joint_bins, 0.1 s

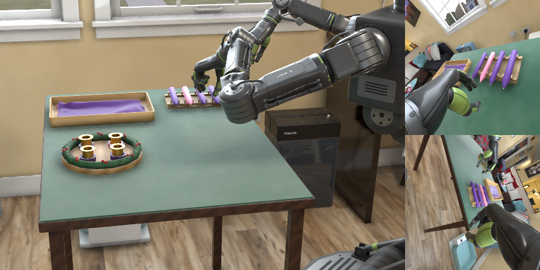R joints 70 28 -48 58 88 -82 -75, 622 -177 100, 25 1 -97, -1 100 0, 5, tips 15 32 124, 16 61 125, 6 44 74, -10 40 66, -22 39 60. L joints 58 42 -54 110 34 -85 60, 550 179 91, 12 -5 -99, -99 -10 -12, 33, tips 15 -22 124, 24 -70 125, 7 -70 125, -10 -40 66, -21 -39 60. Torso joints 306. Base. Camera -649 1692 720, 58 -72 -38, -78 -63 1

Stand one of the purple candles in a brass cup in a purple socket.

128 128 128 128 128 128 128 14 128 128 128 128 128 128 128 128 128 128 128 128 128 128 128 131 114 127 110 112 125 143 70 128 126 127 128 129 127 128 128 127 128 128 128 128 128 128 128 128 128 128
